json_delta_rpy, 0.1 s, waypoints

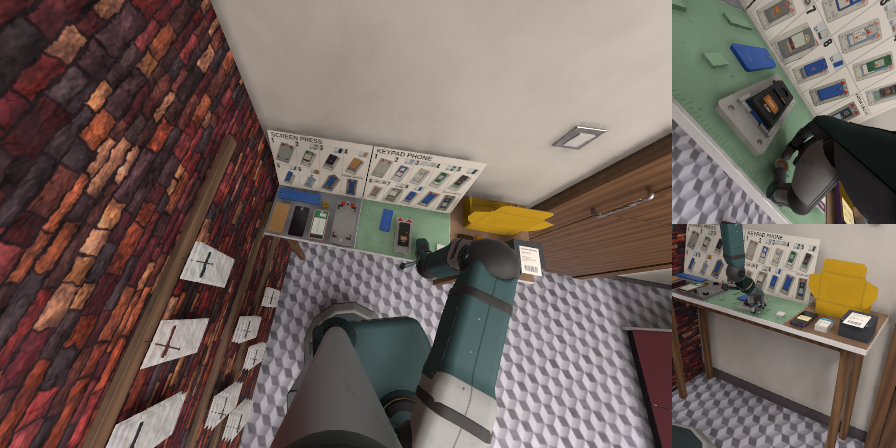R 335 444 2, 21 -6 -97, 27 96 0, 7, tips 18 30 107, 18 61 108, 7 43 71. Base. Head 85 69. Camera -56 229 988, 3 36 -93, 100 -8 0

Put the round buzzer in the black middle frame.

{"arm": {"position": {"x": 0.1, "y": 0.0, "z": -0.5}, "rotation": {"roll": 0.3, "pitch": 0.0, "yaw": 0.8}, "grip": 0.00, "thumb": {"thumb_x": 0.6, "thumb_y": 3.5, "thumb_z": -1.4}, "index": {"index_x": 0.9, "index_y": -5.1, "index_z": -1.3}, "middle": {"middle_x": 0.0, "middle_y": 0.0, "middle_z": -3.5}}, "head": {"pan": -1.0, "tilt": 0.0}}
